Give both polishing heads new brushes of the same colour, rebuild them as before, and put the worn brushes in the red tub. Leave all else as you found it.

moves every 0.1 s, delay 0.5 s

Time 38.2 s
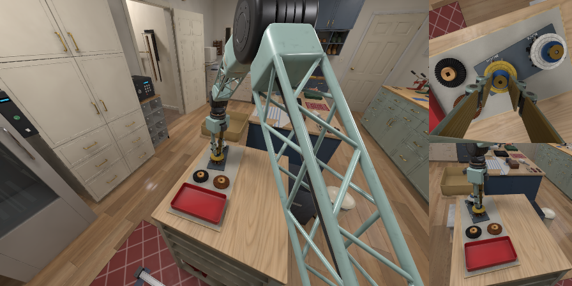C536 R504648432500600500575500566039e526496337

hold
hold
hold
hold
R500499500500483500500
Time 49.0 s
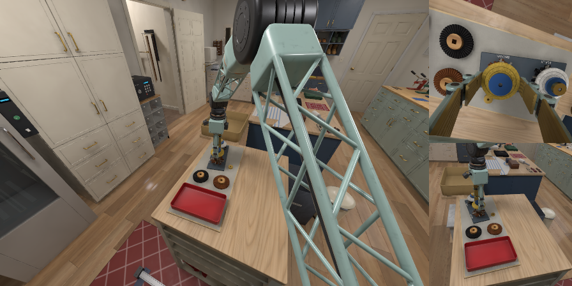C536 R504645432500600500520500598087e526495336

R545527515
R538534514
R531540512
R520546508
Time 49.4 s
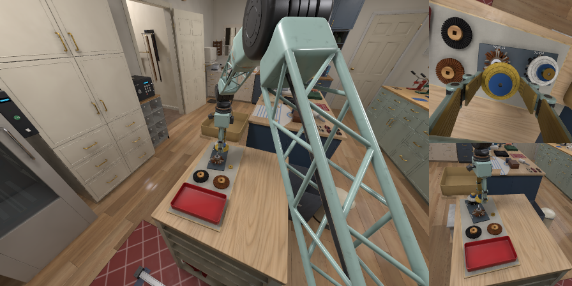C536 R516642437500600499520501598087e533496338

R510546503
R503535500
R500520500
R499509500
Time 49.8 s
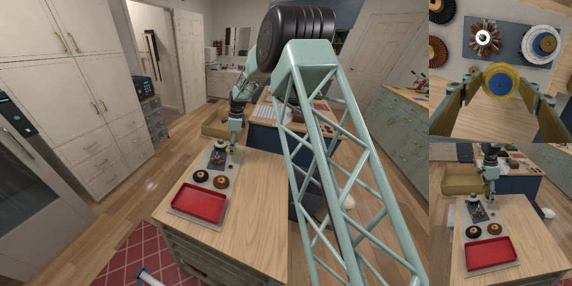C536 R533656443499600498520502598087e542505347

R500505500501500500513
hold
hold
hold
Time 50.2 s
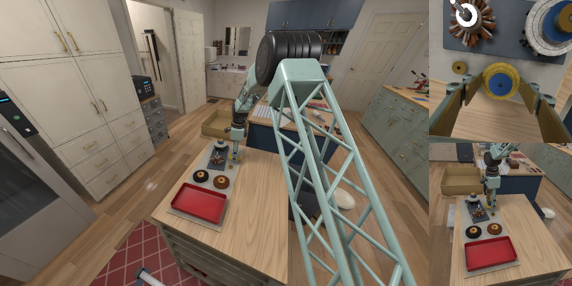C536 R536671444500600499520501598087e543512352

hold
hold
hold
hold
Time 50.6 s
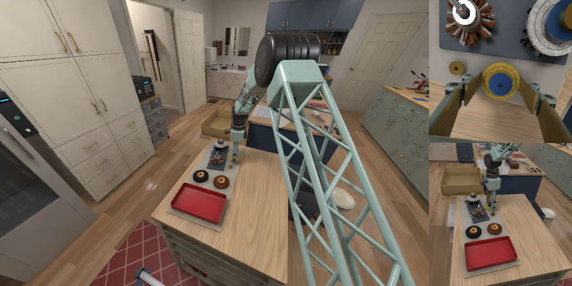C536 R536672444500600500520500598100e543512352

R499493500
R499484499
R500476499
R500473500
R498467500
R495463498499499500460
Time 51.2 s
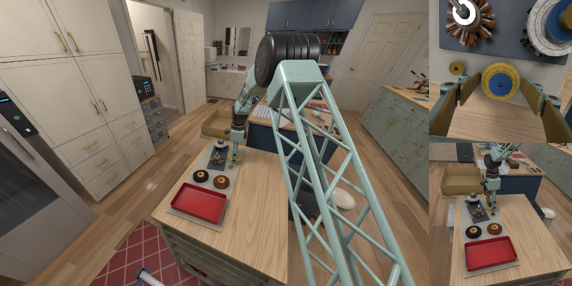C536 R536672444500600500520500598100e543512352

R490466496499499499460
R482473494499500499460
R468478489499500500460
R457480485500500500473
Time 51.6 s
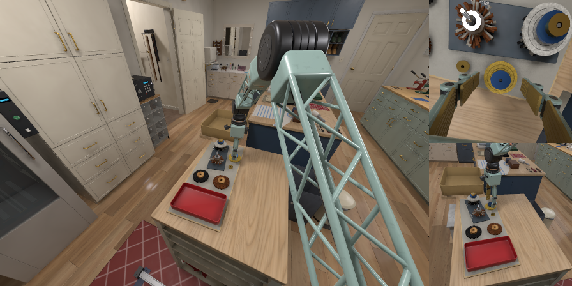C536 R535659444500600501520499598100e543506347

R450485482
R450491482
R459496486
R471497490
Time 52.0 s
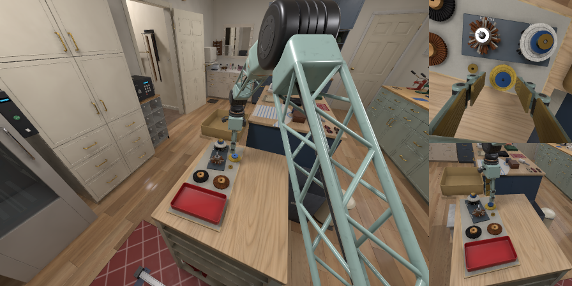C536 R530648442500600500519500598065e541500343

R485498495
hold
R501501500
hold
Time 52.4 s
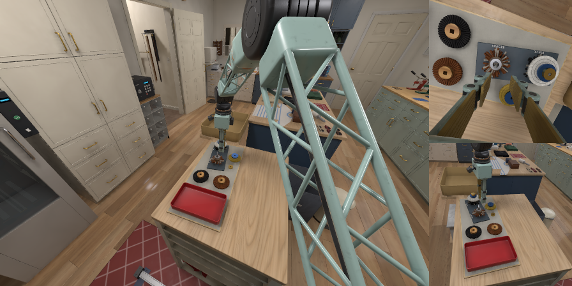C536 R508642434501600501519499598046e528494335

R500501500
R501510500
R501520500
R500531501
